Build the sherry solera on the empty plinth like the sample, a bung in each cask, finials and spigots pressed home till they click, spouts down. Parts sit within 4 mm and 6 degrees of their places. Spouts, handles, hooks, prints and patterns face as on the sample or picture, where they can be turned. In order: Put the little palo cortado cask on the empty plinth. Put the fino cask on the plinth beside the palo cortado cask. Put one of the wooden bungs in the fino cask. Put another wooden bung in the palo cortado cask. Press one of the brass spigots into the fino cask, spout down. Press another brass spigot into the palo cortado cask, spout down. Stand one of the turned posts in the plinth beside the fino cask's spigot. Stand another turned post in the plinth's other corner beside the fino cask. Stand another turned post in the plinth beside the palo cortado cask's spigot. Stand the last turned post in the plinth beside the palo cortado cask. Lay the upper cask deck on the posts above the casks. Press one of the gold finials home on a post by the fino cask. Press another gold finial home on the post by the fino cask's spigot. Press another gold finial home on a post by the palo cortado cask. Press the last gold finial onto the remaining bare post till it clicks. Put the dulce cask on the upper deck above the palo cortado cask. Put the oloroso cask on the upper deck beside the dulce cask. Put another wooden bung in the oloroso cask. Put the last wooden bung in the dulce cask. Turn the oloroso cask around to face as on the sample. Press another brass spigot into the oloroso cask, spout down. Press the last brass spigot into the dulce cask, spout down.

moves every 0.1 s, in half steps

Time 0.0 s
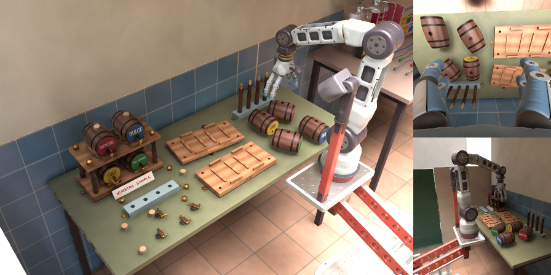C538 R583740646500600500423500437126t518426647i518574647m482574647r482426647e651652586

hold
R509498495499500502500t500504500i500496500m500496500r500504500
R522492486498502504500t500505500i500495500m500495500r500505500
R538486475499504508500
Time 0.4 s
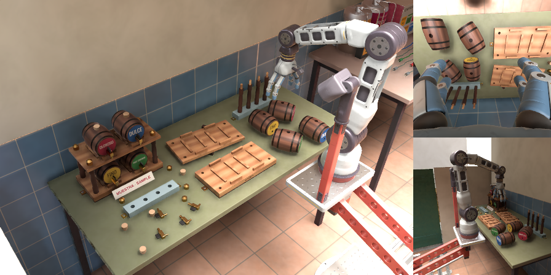C538 R586739644499600499422498437123t518431647i518569647m482569647r482431647e653652584

R550482468499504513500t500501500i500499500m500499500r500501500
R561478462497506516500t500508502i500487503m500487503r500513503
R571474455495508520500t500500499i500499500m500499500r500501500
R572474453495508520500t500501501i500497501m500497501r500503501
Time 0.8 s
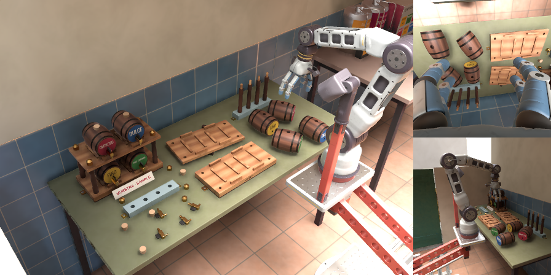C538 R598735636486599497420487441113t518434647i518563648m482563648r482437648e664656569

R568476456494506517500t500509502i500487502m500487502r500513502
R556482464496506514500t500499500i500503499m500503499r500497499
R548484471495504511500t500504500i500496500m500496500r500504500
R537488477497504507500t500494498i500509497m500509497r500491497
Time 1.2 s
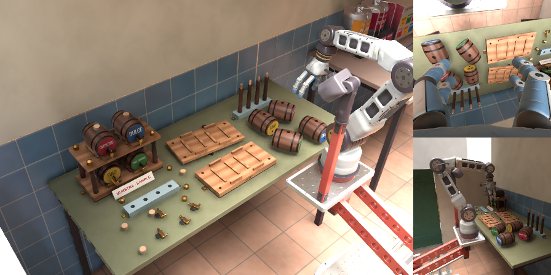C538 R609731629476597495420477444107t518437648i518560649m482560649r482440649e667663550

R527490484498502505500i500506498m500506498r500494498
R517494488
hold
hold
